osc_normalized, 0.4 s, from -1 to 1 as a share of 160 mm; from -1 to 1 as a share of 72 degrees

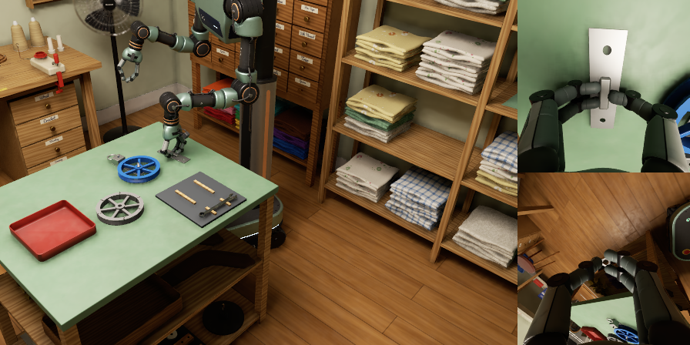R 442 -271 138, 37 -1 -93, -88 30 -36, 2, tips 0 -11 145, 12 9 147, -12 8 146. L 403 257 6, 0 0 -100, 88 48 0, 9, tips 0 14 129, 12 -12 130, -12 -12 130. Base. Camera 923 1917 1087, -40 -73 -56, -89 46 4

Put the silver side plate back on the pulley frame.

[0.000, 0.000, 0.000, 0.000, 0.000, 0.000, 1.00, 0.000, 0.000, 0.000, 0.000, 0.000, 0.000, 0.000, 0.000, 0.000, -0.002, -0.001, 0.123, 0.000, 0.000, 0.000, 1.00, 0.000, 0.000, 0.000, 0.000, 0.000, 0.000, 0.000, 0.000, 0.000, 0.000, 0.000, 0.000]
